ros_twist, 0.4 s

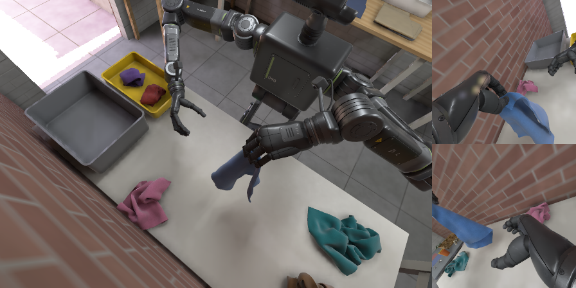R 420 -170 220, 0 96 -27, 100 0 0, 79, tips 15 -1 125, 21 94 126, 4 94 125, -12 94 122, -28 96 107. L 479 73 421, 20 -21 -96, -67 69 -29, 0, tips 15 -44 122, 16 -60 126, 4 -57 126, -13 -52 122, -27 -52 109. Base. Camera 721 93 892, -38 -20 -90, -59 80 7

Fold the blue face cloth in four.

right_twist: {linear: {x: 0.000, y: 0.000, z: 0.000}, angular: {x: 0.00, y: 0.00, z: 0.00}}
right_gripper: {position: 0.080}
right_thumb: {thumb_x: 0.000, thumb_y: 0.000, thumb_z: 0.000}
right_index: {index_x: 0.000, index_y: 0.000, index_z: 0.000}
right_middle: {middle_x: 0.000, middle_y: 0.000, middle_z: 0.000}
right_ring: {ring_x: 0.000, ring_y: 0.000, ring_z: 0.000}
right_little: {little_x: 0.000, little_y: 0.000, little_z: 0.000}
left_twist: {linear: {x: 0.000, y: 0.000, z: 0.000}, angular: {x: 0.00, y: 0.00, z: 0.00}}
left_gripper: {position: 0.000}
left_thumb: {thumb_x: 0.000, thumb_y: 0.000, thumb_z: 0.000}
left_index: {index_x: 0.000, index_y: 0.000, index_z: 0.000}
left_middle: {middle_x: 0.000, middle_y: 0.000, middle_z: 0.000}
left_ring: {ring_x: 0.000, ring_y: 0.000, ring_z: 0.000}
left_little: {little_x: 0.000, little_y: 0.000, little_z: 0.000}
cmd_vel: {linear: {x: 0.000, y: 0.000}, angular: {z: 0.000}}
